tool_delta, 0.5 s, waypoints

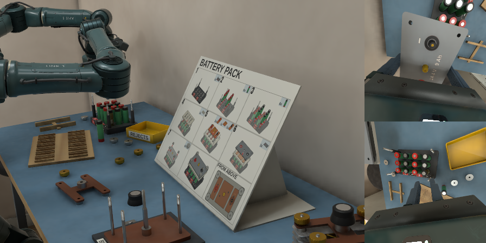R -255 351 1478, 2 94 33, 69 22 -68, 25. L -282 357 1721, 0 100 0, -89 0 -46, 106. Base. Camera 485, -2 29 96, 100 5 0

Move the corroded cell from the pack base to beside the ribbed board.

R520486522470476531500 L500500498500500500490 B500500500
